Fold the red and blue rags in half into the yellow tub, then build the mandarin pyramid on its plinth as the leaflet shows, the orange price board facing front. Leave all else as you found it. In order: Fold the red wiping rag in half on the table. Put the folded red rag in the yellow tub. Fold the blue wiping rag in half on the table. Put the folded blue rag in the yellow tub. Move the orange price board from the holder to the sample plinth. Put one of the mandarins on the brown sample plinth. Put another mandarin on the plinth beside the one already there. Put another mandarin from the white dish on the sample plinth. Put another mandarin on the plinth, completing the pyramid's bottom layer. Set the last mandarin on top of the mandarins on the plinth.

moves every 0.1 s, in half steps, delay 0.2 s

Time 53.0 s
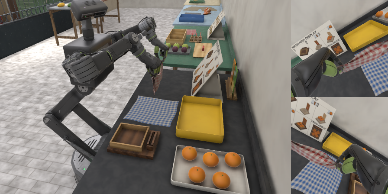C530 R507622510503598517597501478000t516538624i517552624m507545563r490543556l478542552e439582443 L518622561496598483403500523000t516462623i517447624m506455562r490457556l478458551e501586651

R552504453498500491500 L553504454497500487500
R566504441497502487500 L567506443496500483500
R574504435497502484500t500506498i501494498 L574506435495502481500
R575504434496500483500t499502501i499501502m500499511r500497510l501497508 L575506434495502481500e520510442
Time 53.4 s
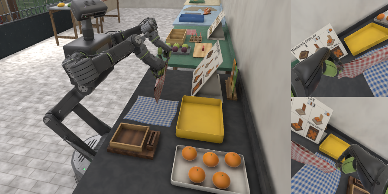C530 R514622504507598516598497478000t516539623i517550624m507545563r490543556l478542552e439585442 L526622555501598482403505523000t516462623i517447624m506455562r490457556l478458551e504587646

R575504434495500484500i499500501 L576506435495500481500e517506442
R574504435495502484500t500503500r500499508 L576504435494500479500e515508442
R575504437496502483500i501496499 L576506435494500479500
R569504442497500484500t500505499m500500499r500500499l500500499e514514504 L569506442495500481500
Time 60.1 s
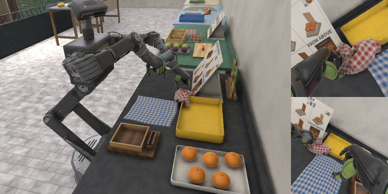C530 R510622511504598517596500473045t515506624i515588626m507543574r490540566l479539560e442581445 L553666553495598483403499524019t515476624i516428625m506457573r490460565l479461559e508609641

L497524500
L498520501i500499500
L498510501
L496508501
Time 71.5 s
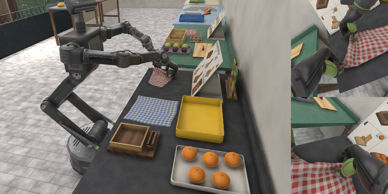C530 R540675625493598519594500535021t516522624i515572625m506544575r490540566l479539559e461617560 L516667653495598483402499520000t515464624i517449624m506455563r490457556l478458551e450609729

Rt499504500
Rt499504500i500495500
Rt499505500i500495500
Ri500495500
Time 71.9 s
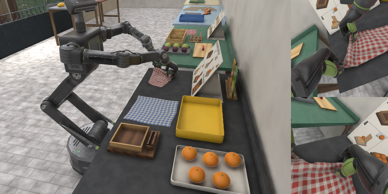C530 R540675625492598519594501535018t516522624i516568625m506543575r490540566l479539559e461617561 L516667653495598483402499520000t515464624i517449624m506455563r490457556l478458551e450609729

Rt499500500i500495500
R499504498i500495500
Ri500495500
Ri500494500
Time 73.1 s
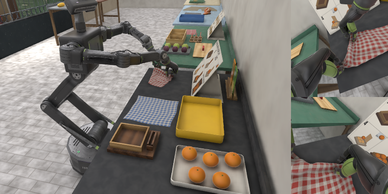C530 R540675625492598519594501535009t516522625i517548624m506544575r490540566l479539559e461617561 L516667653495598483402499520000t515464624i517449624m506455563r490457556l478458551e450609729

Rt500520495i502487494m500500497r500500497l501500497
Ri501488493m500500497r500500497
Ri502488494m500500497r500500497l501501498
Rt500518495m500500497r500500497l500500498
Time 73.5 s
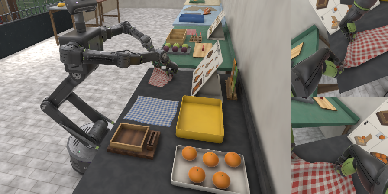C530 R540675625492598519594501535000t516529624i519542623m506544571r490540563l479539556e461617561 L516667653495598483402499520000t515464624i517449624m506455563r490457556l478458551e450609729

Rt500518495m500500497r500500497l500500498
Rm500500497l500500498
Rm500500497r500501498l500501498
Rt501519494m500500497
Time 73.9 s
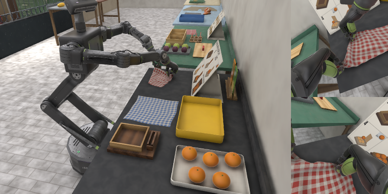C530 R540675625492598519594501535000t516530624i518543623m506544567r490540559l479539554e461617561 L516667653495598483402499520000t515464624i517449624m506455563r490457556l478458551e450609729

Rr500501499l500501499
Rm500501498r499501499l500501499
hold
Rm500501499r500501499l500501499
Rr500501499
hold
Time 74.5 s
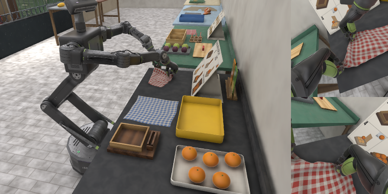C530 R540675625492598519594501535000t516530624i518543623m506545563r490542556l478542551e461617561 L516667653495598483402499520000t515464624i517449624m506455563r490457556l478458551e450609729

Rr500502499
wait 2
R497486497
R498468494500502500500 L502492499
R499450483503504500500 L508470494500498500500
R497440471503508500500 L513448487497498500500
R496432460502510499500 L519430485497496500500
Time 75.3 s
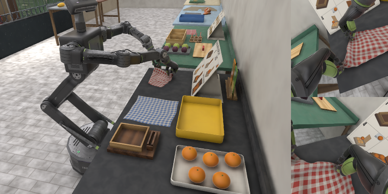C530 R540672625492598519594501534000t516530624i518543623m506545563r490543556l478542551e462615559 L516667653495598483402499520000t515464624i517449624m506455563r490457556l478458551e450609729

R496428454502510499500 L525420483497496500500
R498426453501512502500 L526416481497496500500
R499428452501512502500 L528418480
R501430450503514500500 L532422476497498500500
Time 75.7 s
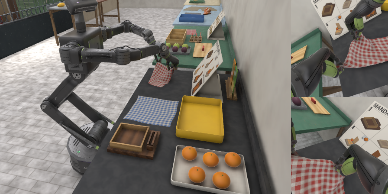C530 R541658617494598521596500528000t516530624i518543623m506545563r490543556l478542551e462607549 L521653650496598480402499518000t515464624i517449624m506455563r490457556l478458551e454606727

R503434446503514500500 L537426470e538474467
R506442444502516499500 L542432463497500500500e543468458
R509450444502518499500 L548438458
R512458442501518502500 L552446456499502498500
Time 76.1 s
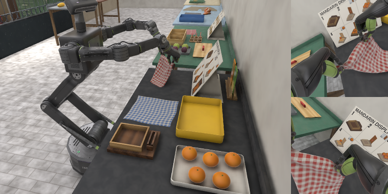C530 R542644606496597522598500517000t516530624i518543623m506545563r490543556l478542551e461599540 L528636645496598478401500516000t515464624i517449624m506455563r490457556l478458551e461601721

R515460442501518502500 L555450453499504498500
R515464442503520500500 L558454451
R515464442502520499500 L557456449499502498500
R513466440500520500500 L554456449497504500500
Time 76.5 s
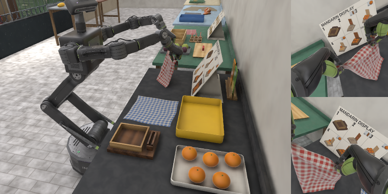C530 R545634594499597524600500504000t516530624i518543623m506545563r490543556l478542551e459594535 L540624635495597477402500518000t515464624i517449624m506455563r490457556l478458551e471596709

R515464442500518500500 L555454450497504500500
R515464442502518499500 L556454452499504498500
R514466445502518499500 L552458453
R510474456502516499500 L539466463499502498500
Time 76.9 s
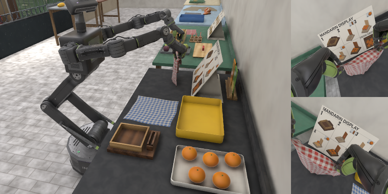C530 R549627581503597524599500489000t516530624i518543623m506545563r490543556l478542551e457590533 L553614624494597476402499521000t515464624i517449624m506455563r490457556l478458551e480591693

R505484471500510500500 L525476477
R499490483500506500500 L515486490
R498492491 L509490498
hold
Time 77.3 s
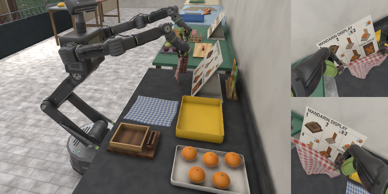C530 R553622572506597525597500477000t516530624i518543623m506545563r490543556l478542551e457588532 L562608615493597475403499524000t515464624i517449624m506455563r490457556l478458551e484587677

hold
hold
hold
hold
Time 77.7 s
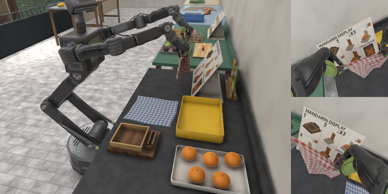C530 R553621571506597525597500476000t516530624i518543623m506545563r490543556l478542551e457587532 L564607614493597475403499524000t515464624i517449624m506455563r490457556l478458551e484587674

hold
hold
hold
hold
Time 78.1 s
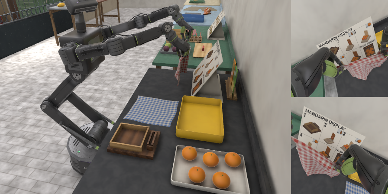C530 R553621571506597525597500476000t516530624i518543623m506545563r490543556l478542551e457587532 L564607614494597475403500524000t515464624i517449624m506455563r490457556l478458551e484587674

hold
hold
hold
hold
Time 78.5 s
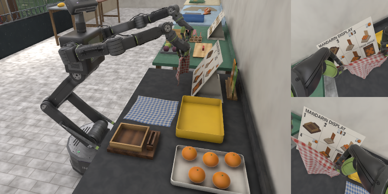C530 R553621571506597525597500476000t516530624i518543623m506545563r490543556l478542551e457587532 L564607614494597475403500523000t515464624i517449624m506455563r490457556l478458551e484587674

hold
hold
hold
hold
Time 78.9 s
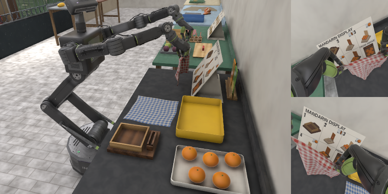C530 R553621571506597525597500476000t516530624i518543623m506545563r490543556l478542551e457587532 L564607614494597475403500523000t515464624i517449624m506455563r490457556l478458551e484587674

hold
hold
hold
hold
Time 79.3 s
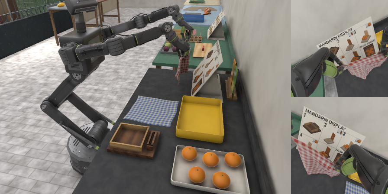C530 R553621571506597525597500476000t516530624i518543623m506545563r490543556l478542551e457587532 L564607614494597475403500523000t515464624i517449624m506455563r490457556l478458551e484587674

hold
hold
hold
hold
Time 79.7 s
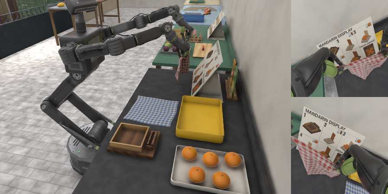C530 R553621571506597525597500476000t516530624i518543623m506545563r490543556l478542551e457587532 L564607614494597475403500523000t515464624i517449624m506455563r490457556l478458551e484587674

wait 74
R497500497 L500500503500500497500
R506506488498500494500 L506504495499500493500
R515512480496500488500 L514510489498500488500e502506499
R519516472495500484500 L520516481497500484500
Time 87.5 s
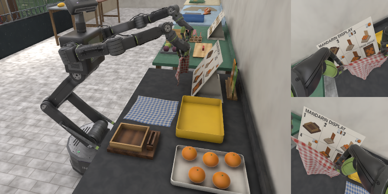C530 R553621571506597525597500476000t516530624i518543623m506545563r490543556l478542551e457587532 L564607614494597475403500524000t515464624i517449624m506455563r490457556l478458551e484587674

R522518467496498483500 L525516477495500481500
R524520465495498481500 L525518474496500480500
R525520467495500481500 L524518475496498480500
R520516471495500484500 L520516481496498483500i502513495
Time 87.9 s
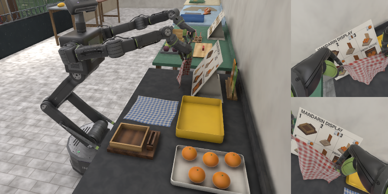C530 R557623567515596523597490476000t516530624i518543623m506545563r490543556l478542551e456590529 L568610610502596473403509524000t515464624i517449624m506455563r490457556l478458551e485589674

R515512477496500488500 L516512487496500485500
R507506487 L507506497t501484495
R495504494 L498502504
R478512502 L480508511t501483494i502513494
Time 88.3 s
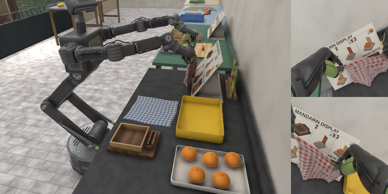C530 R564627560527594520595477477000t516530624i518543623m506545563r490543556l478542551e456593526 L574614604516594470406523523000t515465624i517450624m506455563r490457556l478458551e486593672

R463522505500500500500 L460518514501498502500
R448532509501500504500 L444528520501498504500i503514494
R442536511 L435532522501500504500e487506560
R442538511501500507500e484504467 L435536522502500506500t501483494
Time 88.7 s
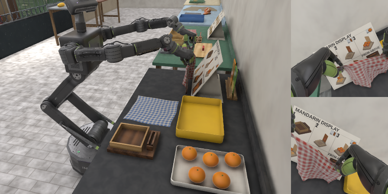C530 R561630561528594520594476477000t516530624i518543623m506545563r490543556l478542551e454594522 L571616605517594470406524523000t515464624i517449624m506455563r490457556l478458551e485594677

R445540511e485502471 L434538520502500506500
R448540512502498506500 L435542519501500507500
R446542510502498509500 L437546520501500507500i495513494
R449540510502500509500 L438546519503500507500
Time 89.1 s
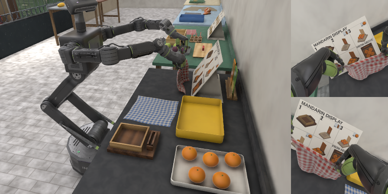C530 R549638564525595520595480477000t516530624i518543623m506545563r490543556l478542551e450594514 L557624608513595471405521523000t517463624i524450625m506455563r490457556l478458551e482595690

R452540511501500507500 L440548518503500507500
R454540507501500507500 L444548517501500507500i503515493
R457540507501500507500 L447550517501500507500
R461540506501500507500 L449554516503500507500
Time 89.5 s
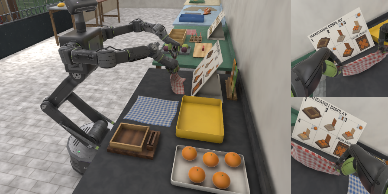C530 R538646566520595522596485477000t516530624i518543623m506545563r490543556l478542551e447597509 L544634611509596472404516523000t512463624i517449625m506455563r490457556l478458551e478600698

R462540507501500507500 L450556515503500507500
R464540506501498507500 L453554515502500506500
R464540506501498507500 L453556515502500506500e486516521
R464540506502500506500 L451556516501500507500
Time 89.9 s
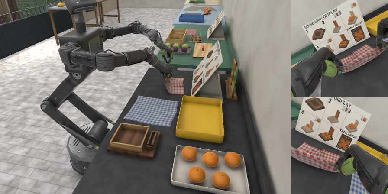C530 R530655568516596522597490476000t516530624i518543623m506545563r490543556l478542551e446600507 L534646614504596473403511523000t512463624i517449625m506455563r490457556l478458551e476604704

R463540505502500506500 L452554513501500507500
R465536505501500507500 L454550514502500506500
R468532505501500507500 L459544513502500506500
R473528504 L462540513502500506500
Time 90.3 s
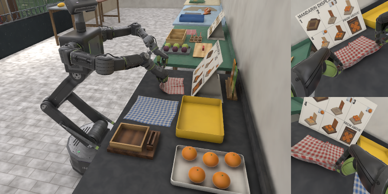C530 R522664570511596524597494477000t516530624i518543623m506545563r490543556l478542551e444604505 L524658616500596473403506523000t512463624i517449625m506455563r490457556l478458551e473608708

R474524503501500504500 L465536511i502515494
R478522502501500504500t500512496i501497498m500499503r500499502l500499501 L468532511501500504500t504492497i501506497m500500502r500501502l500501501
R480520501t499499499i498517502m500499506r500497506l501499503 L472526510t503507500i499489500m500501507r500501503l501502506
Rt499489500i497529502m500498508r500497509l501497506 L481516508t503517501i498477501m500500507r500502508l501502505
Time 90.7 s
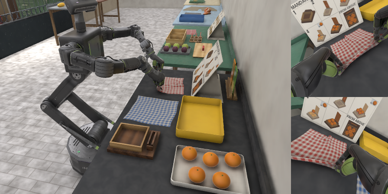C530 R516670572508597524597498476000t516530624i518543623m506545563r490543556l478542551e444607504 L517667618497597474403503524000t512463624i517449625m506455563r490457556l478458551e471612710

R493502498t499486501i497530502m500499508l501498507 L489506506501500502500t501519501i498476501m500501508r500501505l501501507
R496498501501498502500t499489501i498518501m500499504r500500504 Lt500512500i499485500
Rt500496500i500506500m500500502r500500502 Li500496500m500501504r500500502l500500502
R498498501m500501502l500500501 Lt500501500m500500502l500500501
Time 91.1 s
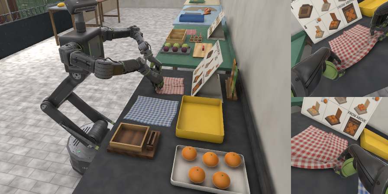C530 R514672571507597525597499476019t515522624i515569625m506543571r490540564l479539557e443608503 L513671620495597475403501524020t515477625i515429626m506456570r490459563l479461557e470614711

Lr500500502
Lr500500502
hold
Rt500495500i500505500 Lt500504500i500495500
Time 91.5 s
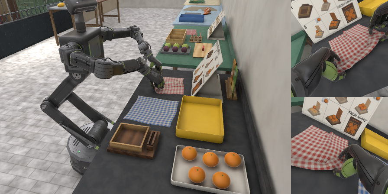C530 R514673572506597525597500477026t515518624i515575625m506543574r490540566l479539559e443608503 L513671620495597475403501524026t515482624i515425626m506457574r490459564l479461559e470614711

Lt500505500
hold
hold
hold
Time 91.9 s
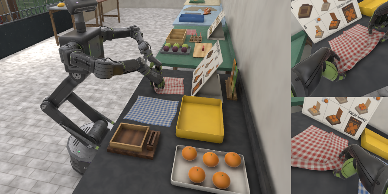C530 R514673572506597525597500477031t515515624i515579625m506544574r490540566l479539559e443608503 L513671620495597475403501524031t515485624i515421626m506457574r490459566l479461560e470614711

L499496498
R499496498
hold
R497494500t500496500i500504500 L497496500t500504500i500496500
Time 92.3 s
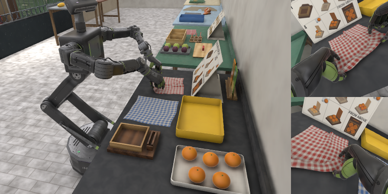C530 R514673572506597525597500477033t515514624i515580625m506544574r490540566l479539559e443608503 L513671620495597475403501524033t515487624i515420626m506457574r490459566l479461560e470614711

R494478499t500492500i500507500 L500478500502500499500t500507500i500492500
R490456498497500500500t500493500 L504456499504500499500e506474498
R486428496494500502500e495454497 L510432497506500501500t500504500e510462490
R483408498493500503500e496436501 L513414497507500499500e512458490
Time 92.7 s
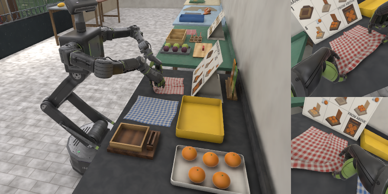C530 R514669572506597525597500477041t515508624i515585625m506544574r490540566l479539559e443607503 L514668620495597476403501523041t515491624i515414626m506457574r490459566l479461560e470613711

R483398498493500501500e498462504 L514406499506500498500e510456487
R482406497493500501500e491446502 L514410499507500499500e509458485
R486428496494500502500 L512428498507500499500
R490450498 L506454498
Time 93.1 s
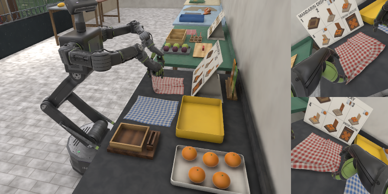C530 R510650571505598519597500477044t515506624i515587625m506544575r490540566l479539559e442597502 L517649620496598480403500523045t515494624i515412626m506457574r490459566l479461560e471604710

R494474499 L502474499
R497486500 L502486499
hold
R497496500
